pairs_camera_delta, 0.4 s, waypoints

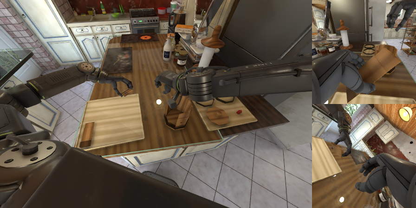R 24 -66 449, -15 30 94, -58 -80 16, 25, tips 12 20 105, 20 57 105, 5 58 105, -9 34 55, -18 33 50. L -159 -66 565, 51 80 32, -79 58 -21, 49, tips 13 -8 104, 18 -69 105, 4 -70 105, -11 -71 102, -23 -66 91. Base. Head 18 52. Camera 611, 0 -61 -79

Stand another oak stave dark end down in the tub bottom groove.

R: position x=-56 y=-41 z=-19 rotation rx=+10.6 ry=-10.5 rz=-9.1 grip=-1 thumb thumb_x=+0 thumb_y=+0 thumb_z=+0 index index_x=+0 index_y=+0 index_z=+0 middle middle_x=+0 middle_y=+0 middle_z=+0 ring ring_x=+0 ring_y=+0 ring_z=+0 little little_x=+0 little_y=+0 little_z=+0 | L: position x=+82 y=-26 z=-30 rotation rx=-12.2 ry=+3.9 rz=-12.8 grip=-15 thumb thumb_x=+1 thumb_y=-12 thumb_z=-1 index index_x=+0 index_y=+7 index_z=+0 middle middle_x=+0 middle_y=+4 middle_z=+0 ring ring_x=+0 ring_y=+2 ring_z=+0 little little_x=+0 little_y=-1 little_z=+0 | base forward=+0 left=+0 turn_left=+0.0 | head pan=-0.1 tilt=-0.1
